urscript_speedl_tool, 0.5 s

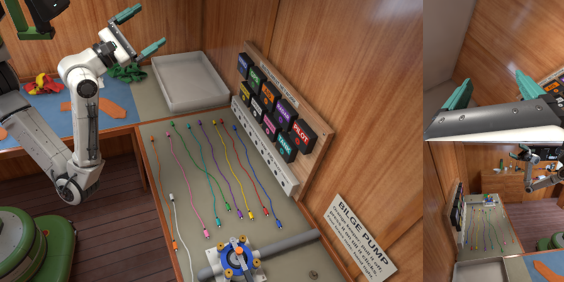R -145 353 763, 76 -34 55, 62 62 -48, 94. Base. Camera 1865, 4 71 70, 100 -5 0

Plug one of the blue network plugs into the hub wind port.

speedl(in_tool([-0.145, 0.028, -0.026, -0.42, -0.77, 0.04]), a=5)
rq_move(0)
set_base([0.000, 0.000, 0.000])
